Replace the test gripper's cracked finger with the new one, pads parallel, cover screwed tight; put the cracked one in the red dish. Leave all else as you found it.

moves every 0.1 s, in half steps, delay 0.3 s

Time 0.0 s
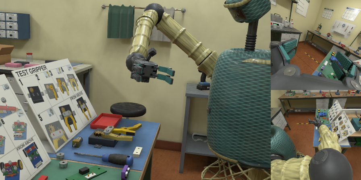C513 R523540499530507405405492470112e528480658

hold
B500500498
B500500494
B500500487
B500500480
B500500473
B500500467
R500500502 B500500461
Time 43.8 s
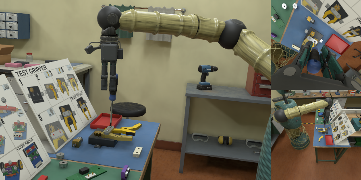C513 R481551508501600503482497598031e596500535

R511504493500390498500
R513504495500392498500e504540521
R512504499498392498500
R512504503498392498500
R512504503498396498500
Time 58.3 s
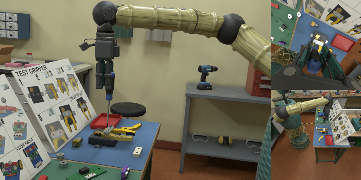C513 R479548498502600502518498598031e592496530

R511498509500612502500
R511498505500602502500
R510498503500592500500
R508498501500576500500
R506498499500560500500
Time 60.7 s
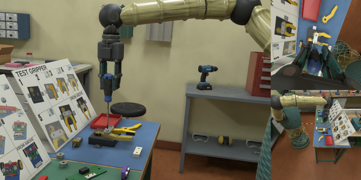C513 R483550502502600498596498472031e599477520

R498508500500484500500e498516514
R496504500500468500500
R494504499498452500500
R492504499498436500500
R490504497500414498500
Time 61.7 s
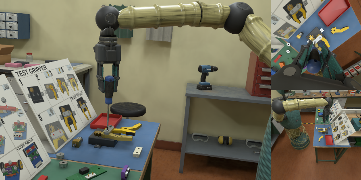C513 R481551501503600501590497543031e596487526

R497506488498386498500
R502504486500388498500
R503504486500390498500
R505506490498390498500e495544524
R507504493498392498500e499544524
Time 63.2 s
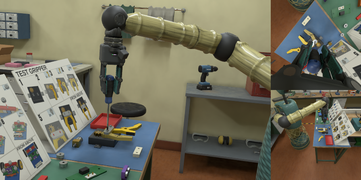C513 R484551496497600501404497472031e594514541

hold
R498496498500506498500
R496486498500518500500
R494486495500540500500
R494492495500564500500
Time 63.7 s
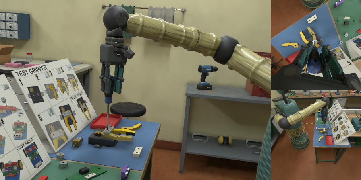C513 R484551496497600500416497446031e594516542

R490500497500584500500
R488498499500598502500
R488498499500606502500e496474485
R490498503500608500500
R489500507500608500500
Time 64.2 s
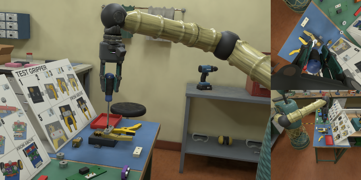C513 R483550495498600501401498490031e593511539

R489498507500608502500
R493496507502606502500
R495498510500606500500
R497498512500608500500
R499500512500610502500
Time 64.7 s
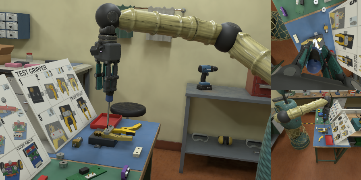C513 R480550496500600502431498572031e592503534

R503498512500612502500
R507498511500612500500
R507498511500612500500
R509498507500612500500
R511498505500612500500e516464482
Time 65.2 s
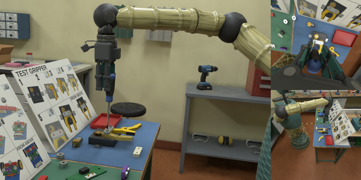C513 R479549500502600501535498593031e594493529

R512498503500612500500
R514498503500614500500
R514498500502614500500
R513498495502612500500
R511498493500602502500
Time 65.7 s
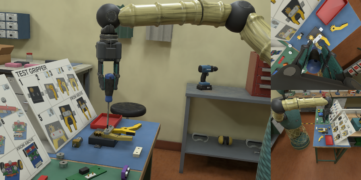C513 R482549502502600498599498515031e598483524

R509498493500590502500
R507498495500570500500
R503498494500550500500
R500504496500530500500
R502506500500514500500
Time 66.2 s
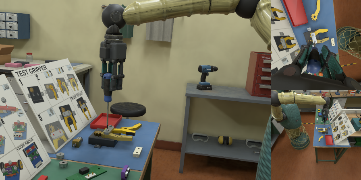C513 R485550501500600498573498431031e602470514

R502508500500500500500
R500510500500490500500
R498510502500476500500
R498506504500460500500
R493504505498436498500
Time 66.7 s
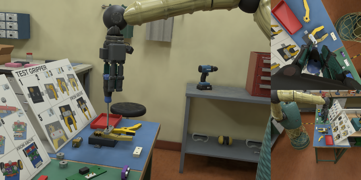C513 R485550500500600498545498411031e602467510

R491504505500408498500
R489504505500394498500
R490504503498390500500
R488504503496388500500
R488504499498388498500
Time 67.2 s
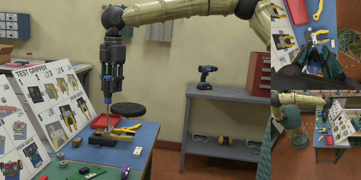C513 R484551501501600498583498444031e601473517

R489504495498388498500
R489504493498388498500
R491504491498388498500
R495504489498388498500e487548527
R497504488498388498500
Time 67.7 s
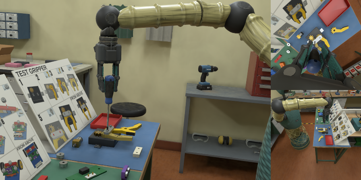C513 R481551502502600500594498533031e596486525

R499504488498390498500
R501504488498390498500
R503504488498388498500
R505504490498388498500
R507504491498388498500
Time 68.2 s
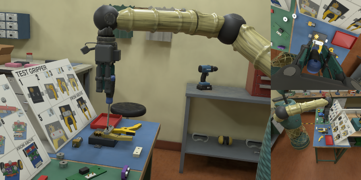C513 R479551499501600503509497600031e593496531

R509504491500390498500
R511504493500390498500
R510504497498392498500e502544522
R512504501498394498500e502544522
R512504501498394498500e504540521
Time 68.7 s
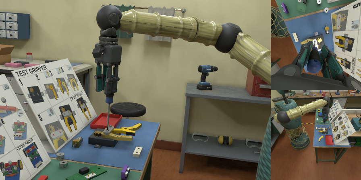C513 R481551496499600503419497558031e593505536

R510504503500404500500
R508504503500424500500
R504504502500450500500
R500504500500476500500
hold
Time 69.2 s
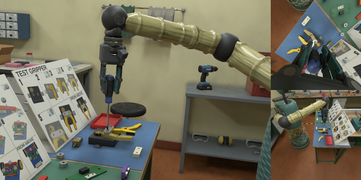C513 R484551496497600501406498466031e594514541

hold
hold
R498496500500508500500
R498486498500520500500
R496486496500540500500
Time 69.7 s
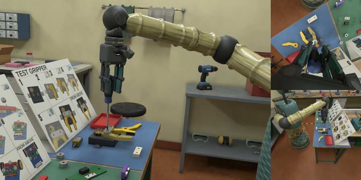C513 R484551496497600500416498446031e594516541

R494492495500562500500
R490500497500584500500
R486500498500600502500e496474485
R488498501500606502500
R490498503500608502500
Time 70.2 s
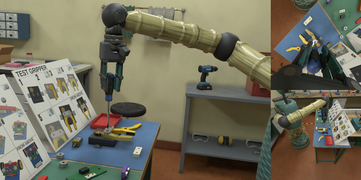C513 R484549496498600501406498466031e593512540

R489498505500608500500
R491498507500606500500
R491498509502606500500
R495498510502608502500
R497498510500608502500
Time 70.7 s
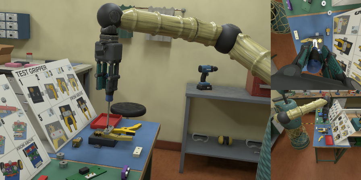C513 R480549496499600502424498565031e592504535

R501498512500610502500e505472487
R503498512500612500500
R505498511500612500500
R507498509500612500500
R509498509500612502500
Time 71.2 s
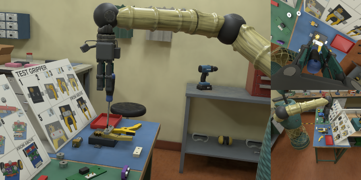C513 R479549498501600502504498600031e593495530

R511498507500612502500
R513498505500612500500
R514498502500612500500
R512498497500612500500
R513498495500612500500
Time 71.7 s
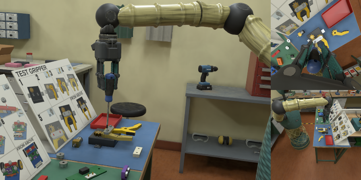C513 R481549501502600500589498545031e597485525

R511498493500604500500
R509498493500592500500
R507498495500570500500
R504500496500548500500
R502502496500528500500
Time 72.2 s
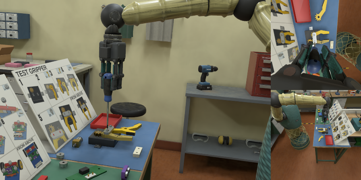C513 R484549501501600497578498437031e601472516

R500504498500514500500
R500508500500502500500
R500512500500490500500
R498510502500476500500
R498506504500462500500
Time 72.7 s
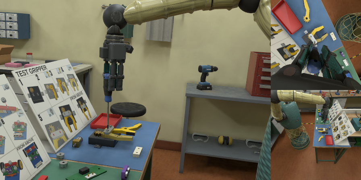C513 R486550500500600497546498411031e602467510

R495504506498436498500
R491504507500408498500
R489504505500392498500
R488504503498388500500
R488504501498388500500
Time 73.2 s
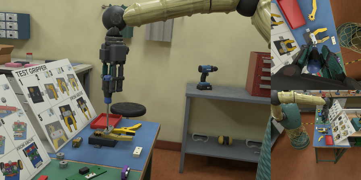C513 R485551501501600498570498429031e601471514

R488504499498388500500e484556538
R488504497498390498500e482556532
R489504495498390498500
R491504491498388498500
R495504489498388500500
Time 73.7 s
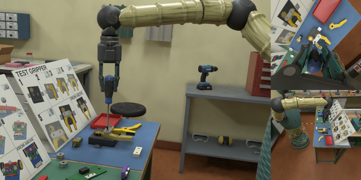C513 R482551501502600500597498523031e597484524

R497504490498388498500
R499504488498388498500
R499504488498388498500
R503504488498388498500
R505504490498388498500
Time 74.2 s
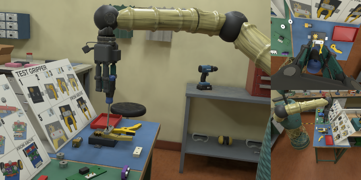C513 R479551499501600502530497595031e594494530

R507504491498388498500
R509504493500390498500
R511504495500392498500e501542524
R512504497498392498500
R512504501498392498500
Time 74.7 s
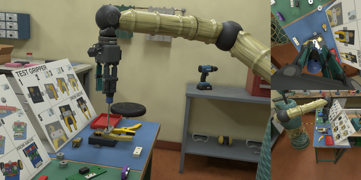C513 R480551496499600503433497574031e592503534

R512504501500392500500
R510504503500404500500
R506504505500424498500
R504504502500450498500
R502504500500476500500
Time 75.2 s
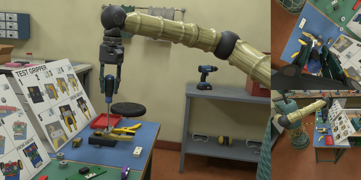C513 R483551495497600501402497483031e594512540

hold
hold
hold
R498494498500508500500
R496486498500518500500
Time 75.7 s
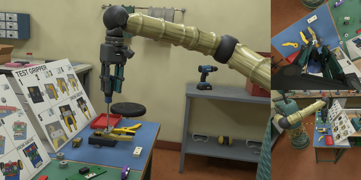C513 R484551496497600500416498446031e594516542

R494486497500540500500
R494494495500562500500e497486492
R490498497500584500500
R488500499500600500500
R488498501500606502500
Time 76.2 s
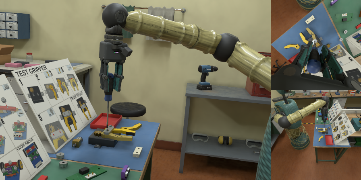C513 R484549496497600500408498460031e594513540

R490498503500606502500
R489498505500608502500
R489500507500608500500
R491498507500608500500
R495498510502606500500e502472484
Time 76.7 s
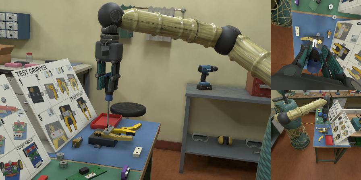C513 R481549496499600502412498548031e593506536

R499498512502608502500
R501498512500610502500
R503498512500612502500
R505498513500612500500
R507498511500612500500
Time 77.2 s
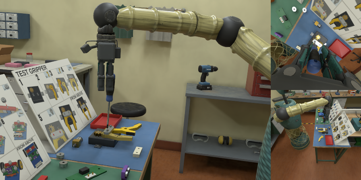C513 R479549498501600503494497600031e593497531

R509498507500612500500
R511498505500612500500
R512498503500612502500
R514498502500614502500
R514498500500612500500
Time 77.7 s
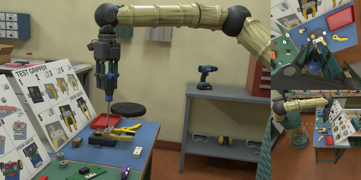C513 R480549501503600500584498554031e596487526

R513498495500612500500
R511498493500604500500
R511496493500590500500
R507498495500570500500
R502500496500550500500
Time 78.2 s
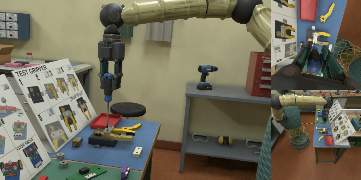C513 R484549501501600498588498453031e600474518

R500502496500530500500
R502504498500514500500
R500508500500500500500
R500512502500490500500
R498510502500476500500
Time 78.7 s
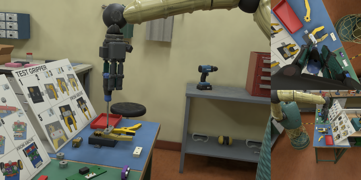C513 R485549500500600497547498412031e602466510

R498504502500460500500
R494504503500436498500
R491504507498410498500
R489504507498394498500
R489504505498388500500
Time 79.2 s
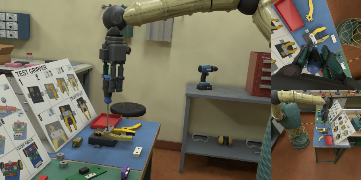C513 R485551500500600498560498420031e602469512

R490504501498388500500
R488504499498388500500e484556538
R489504495498388498500
R489504493498388498500
R491504491498390498500
